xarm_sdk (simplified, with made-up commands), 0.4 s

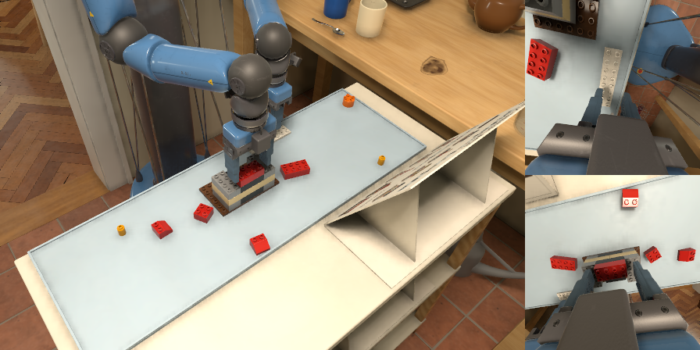R 461 -102 117, 0 0 -100, -1 -100 0, 72. L 325 66 59, 0 0 -100, -100 -1 0, 35. Base. Camera 974 -502 804, -51 44 -74, 63 78 3
right.set_servo_cartesian([460.9, -102.4, 117.4, 179.9, -0.1, -0.7])
right.set_gripper_position(654)
left.set_servo_cartesian([325.0, 66.3, 58.8, -180.0, 0.2, -89.6])
left.set_gripper_position(319)
base.move(0.0, 0.0, 0.0)

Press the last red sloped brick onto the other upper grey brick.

right.set_servo_cartesian([527.1, -137.6, 94.7, 180.0, 0.1, -6.4])
right.set_gripper_position(387)
left.set_servo_cartesian([336.4, 54.0, 52.9, -179.9, 0.0, -89.6])
